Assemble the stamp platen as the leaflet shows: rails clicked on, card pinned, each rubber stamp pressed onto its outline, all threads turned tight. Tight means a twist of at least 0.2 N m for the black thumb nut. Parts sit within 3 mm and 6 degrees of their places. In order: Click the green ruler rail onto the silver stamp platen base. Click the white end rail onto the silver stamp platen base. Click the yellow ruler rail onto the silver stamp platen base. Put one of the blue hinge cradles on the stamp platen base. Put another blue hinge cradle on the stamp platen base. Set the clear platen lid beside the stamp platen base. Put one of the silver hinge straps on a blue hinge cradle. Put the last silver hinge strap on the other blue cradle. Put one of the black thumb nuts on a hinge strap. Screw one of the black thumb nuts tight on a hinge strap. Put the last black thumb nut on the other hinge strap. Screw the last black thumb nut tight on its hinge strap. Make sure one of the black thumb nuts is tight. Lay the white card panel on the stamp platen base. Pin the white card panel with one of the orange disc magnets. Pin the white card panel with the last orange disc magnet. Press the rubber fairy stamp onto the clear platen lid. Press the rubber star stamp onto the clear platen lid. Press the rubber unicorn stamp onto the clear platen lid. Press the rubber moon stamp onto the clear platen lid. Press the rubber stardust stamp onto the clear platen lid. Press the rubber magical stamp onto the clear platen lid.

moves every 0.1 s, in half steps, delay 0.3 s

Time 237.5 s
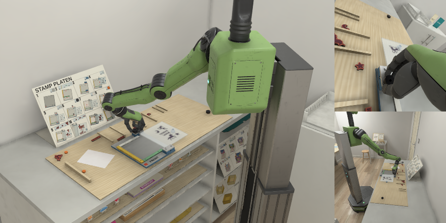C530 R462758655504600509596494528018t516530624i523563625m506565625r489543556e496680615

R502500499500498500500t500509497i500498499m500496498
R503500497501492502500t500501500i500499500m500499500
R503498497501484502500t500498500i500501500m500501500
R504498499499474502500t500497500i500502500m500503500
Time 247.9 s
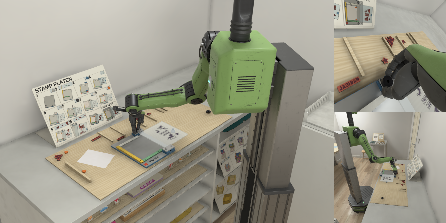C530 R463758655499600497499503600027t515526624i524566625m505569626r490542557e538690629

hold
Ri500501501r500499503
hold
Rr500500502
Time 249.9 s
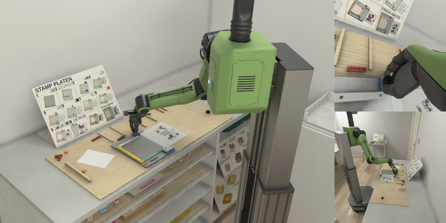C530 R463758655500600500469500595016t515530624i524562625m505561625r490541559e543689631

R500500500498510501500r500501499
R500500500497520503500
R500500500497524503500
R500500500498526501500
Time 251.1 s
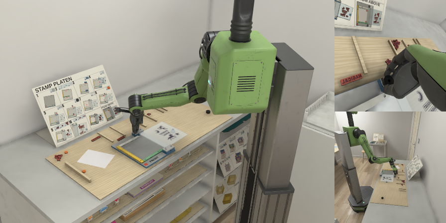C530 R463758655499600497508503600016t514530624i524562625m505561625r490543556e534691627

R500500500499524498500
R500500500499524498500
R500500500499524498500t506529488
R500500500499524498500
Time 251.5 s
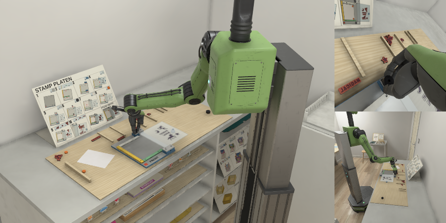C530 R463758655499600496527504596016t513530624i524561625m505561625r490543556e529691625

R500500500501524498500
R498500501501524498500
hold
R500500500500504500500
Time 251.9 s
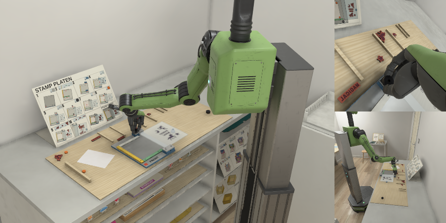C530 R463758655500600497546503589016t514530624i524561625m505561625r490543556e523691623

hold
hold
R500498500t503516495i498492497m501494497
R500498500500498500500t500501500i500500501m500499500
R500498500500496500500t500499500i500501500m500501500
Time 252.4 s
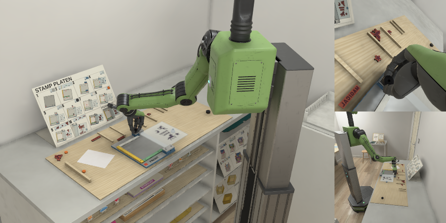C530 R463758655500600497549503587016t514530624i524561625m505561625r490543556e521691622

R500498500500492500500t500498500i500503500m499502500
R500500500499482502500t500497499i500504499m499504499
R500500500499466502500t501496500i500505500m500506500r500499502
R502500499501436504500t501497500m501505500r500499505
R501500498504408505500t501499500i499502500r500499505
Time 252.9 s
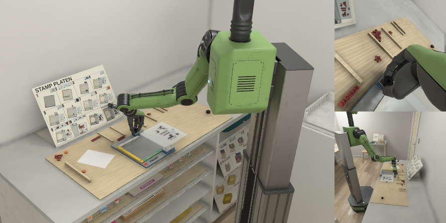C530 R463758655500600497545503589022t514527624i524564625m505563625r490543556e524691623

R501500498506394500500t501501500m501501500r500499506
R501500496510400497500r500499505
R498502494508438498500r500499504
R498502494504476499500
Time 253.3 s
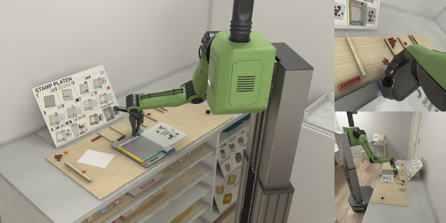C530 R463758655500600498492502600029t514524624i524568625m506569625r490541561e540690630

hold
hold
hold
hold
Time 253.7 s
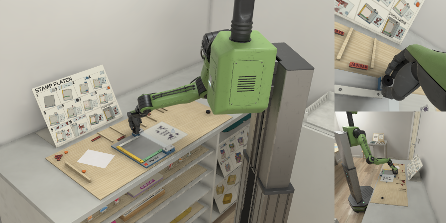C530 R463758655502600503455498589029t515525624i524568625m506569625r490540566e545688633

R498500501498504501500t500505500i500496500m500495500
R498500501498508501500
Ri500496500m500495500
R500500500500502500500m500495500
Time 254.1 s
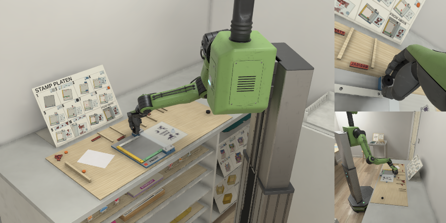C530 R463758655502600503456498590028t515525624i524568625m506569625r490540566e545688633

Rt500504499m500498499
Rt501515496i499493498m500494497r500500498
Rt503526491i498488496m500489495r500500497
Rt503528489i498486495m500487494r500500497
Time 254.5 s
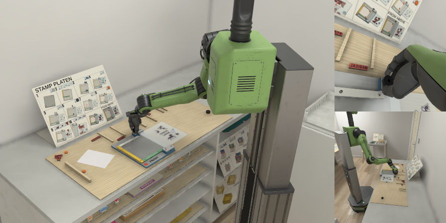C530 R463758655501600502459499591020t515529624i524565625m506564625r490540566e544688633

Rt504528489i498485495m499486494r500500497
Rr500500497
hold
Rr500501497
hold
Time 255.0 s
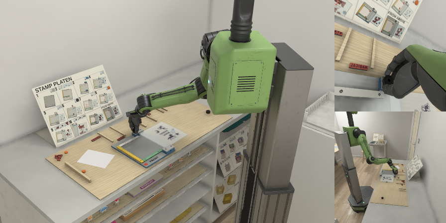C530 R463758655501600502459499591017t515531624i524563625m506563625r490540562e544688632

hold
Rr500501498
hold
hold
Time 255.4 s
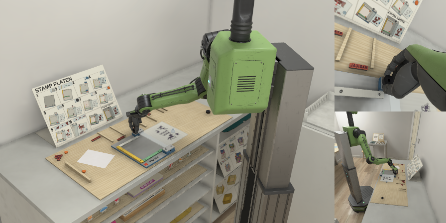C530 R463758655501600502459499591017t515531624i524563625m505562625r490542557e544688632

R498498501r500501499
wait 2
R498498501499510502500
R498498501497520503500
R498498501497526503500
R498498501497526503500
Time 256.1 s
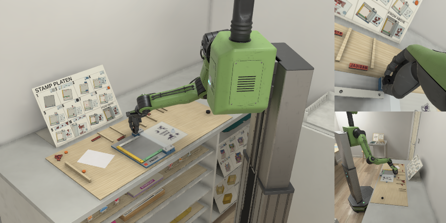C530 R463758655501600501461499592017t515531624i524563625m505562625r490543556e544688632

R498498501496526501500
R498498501498526501500
R500498500498526501500t506529488
R498498501498526501500
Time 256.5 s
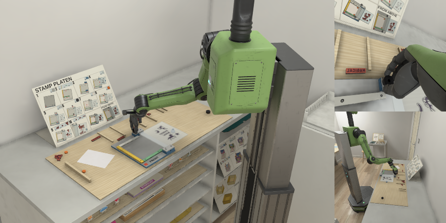C530 R463758655499600499479501598016t513531624i524563625m505562625r490543556e541689630

R498498501498526501500
R498498501498524501500
R498498501498524501500
R498498501499526498500t509529488m500489495
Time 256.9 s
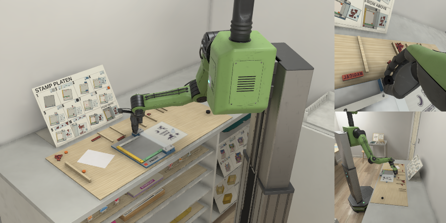C530 R463758655499600497498503600016t512531624i524563625m505562625r490543556e537691628

R498498501499526498500
R498498501499526498500
R498498501499526498500
R496498501499526498500t510529488i497486495
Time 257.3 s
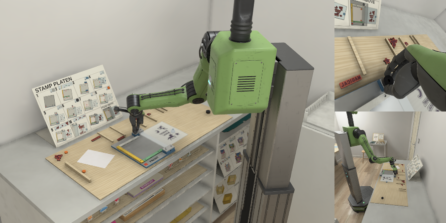C530 R463758655499600497518504598016t512531624i524563625m505561624r490543556e532691626

R496498501499526498500
R498498501499524498500
R498498501499516498500
hold
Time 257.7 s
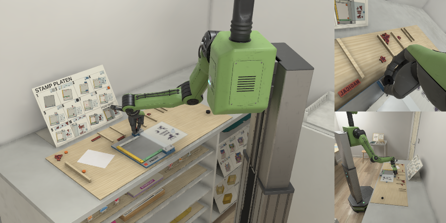C530 R463758655499600496534504594016t512531624i524563625m505561624r490543556e527691624

Rt511529488i497485495
hold
hold
R496498501500500500500t506515496i498492498m500494498
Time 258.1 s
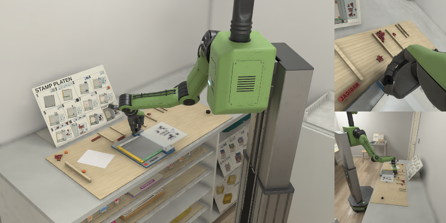C530 R463758655500600496540503592016t512531624i524563625m505561624r490543556e524691623

R496498501500498500500t499500500i500499500m500500501
R498498501501496502500t499499500i500501500m500502500
R498498499501492502500t500498499i500503499m500503499
R498500499501482502500t501497499i500504499m500504499
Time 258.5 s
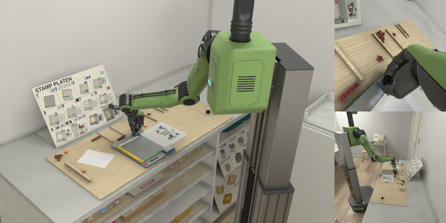C530 R463758655500600496539503592018t512529624i524563625m505562625r490543556e524691623

R500500500501468502500t502496500i500505500m500505500r500499502
R502500499501452504500i500503501m501505501r500499505
R502500499503440503500t502499501m501502501r500499505
R503502497504434501500r500499506
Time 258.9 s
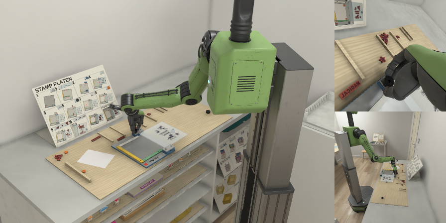C530 R463758655499600496526504597026t513526624i524568625m505567624r490543556e529691625

R501500496506436498500r500499505
R499500496504460499500r500499504
hold
hold
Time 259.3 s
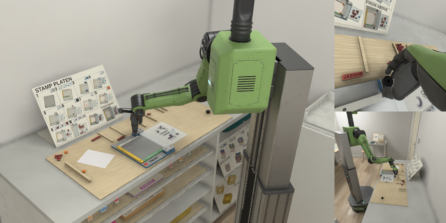C530 R463758655500600499479501598029t514525625i524569626m506569625r490541564e541689630

hold
R500500500500504500500t500506500i500495500m500496500
R501500502498508501500i500494500m500495500
Rt500506500i500494500m500495500
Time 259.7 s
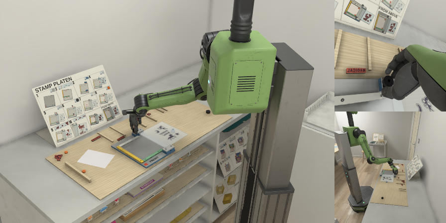C530 R463758655500600500473500596029t515525625i524569626m506569625r490540566e542689631

R500500500t501501500i500494500m500495500
R500500500500500500500t501507498i499496499m500497499
Rt502518494i498492497m500492496r500500498
Rt503529489i497487495m500488494r500500497
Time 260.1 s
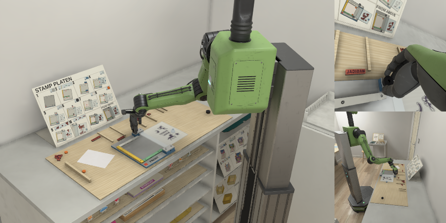C530 R463758655500600499477501597020t514528625i524563626m506564626r490540566e541689631

Rt504531488i498486495m500487494
R500500500i498485495m499486494r500500497
Rr500500497
Rt505530488i497486495
Rr500501497
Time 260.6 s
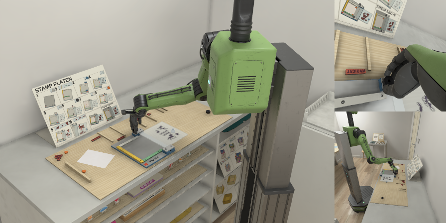C530 R463758655500600499477501597017t514530624i525562625m506563625r490540562e541689631

hold
hold
R500500500498510501500r500501498
R500500500498522501500
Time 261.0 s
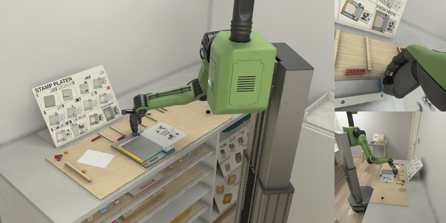C530 R463758655500600499477501597017t514530624i524562625m505563625r490541558e541689631

R500500500498526501500
R500500500498524501500t507530488r500501499
R501500502498524501500
R501500502498526501500
